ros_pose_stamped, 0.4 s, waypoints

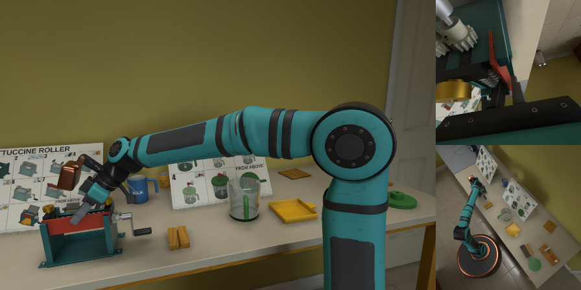R 601 434 126, 20 65 -73, -96 29 -1, 14. Base. Camera -170 430 472, 84 -49 -23, -51 -86 -3
pose: {position: {x: 0.6015, y: 0.4341, z: 0.1262}, orientation: {x: -0.556, y: 0.745, z: 0.217, w: 0.296}}
gripper: {position: 0.0140}
base: {forward: 0.0000, left: 0.0000, turn_left: 0.000}

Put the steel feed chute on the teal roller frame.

pose: {position: {x: 0.5930, y: 0.4059, z: 0.1581}, orientation: {x: -0.554, y: 0.746, z: 0.219, w: 0.299}}
base: {forward: 0.0000, left: -0.0010, turn_left: 0.000}
